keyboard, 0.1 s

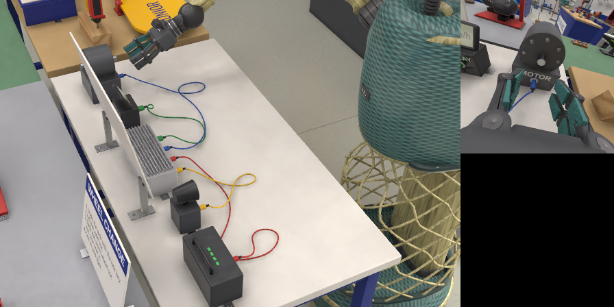R -297 1209 1823, -81 48 -34, -38 0 92, 60. Camera 1313, 1 67 74, 100 -2 0

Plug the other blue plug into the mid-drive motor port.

> d9 r8 w6 i2 e4 l3
